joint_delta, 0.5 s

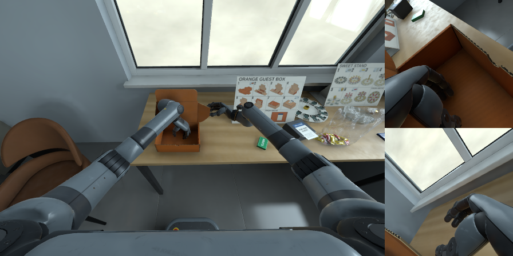R joints 37 38 -34 66 125 -34 3, 696 -108 917, -1 96 -27, 100 0 -3, 46, tips 17 16 124, 26 78 125, 6 78 125, -15 78 121. L joints 42 17 -36 68 56 -82 -55, 595 71 805, -2 27 -96, 1 96 27, 38, tips 17 -19 124, 26 -73 124, 6 -75 124, -15 -75 121. Torso joints 689. Base. Head -1 50. Camera 124 -1 1440, 64 -1 -77, -1 -100 0

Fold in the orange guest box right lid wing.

R474559420640500613564501t500500500i500500500r500500500 L502495493480499505496509t500501499i501487501m500495502r500500500 B500500500
